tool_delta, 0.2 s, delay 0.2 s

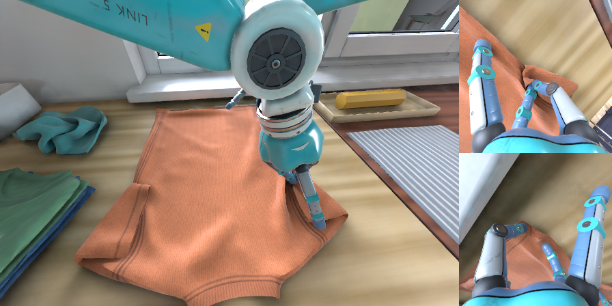R 92 241 425, 0 100 0, 13 0 -99, 39, tips 0 -26 123, 93 0 111, 0 26 123, -95 0 110. L 116 233 175, 37 93 5, 92 -37 12, 0, tips 0 1 123, 84 0 118, 0 -4 127, -82 0 119. Base. Head -8 45. Camera 255, 0 71 71, 100 0 0

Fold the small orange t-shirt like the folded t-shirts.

R500500503500500500502t500499501i503500497m500501501r498500498 L500500500500500500501t500469471i492500503m500550447r506500503 B500500500 E499500
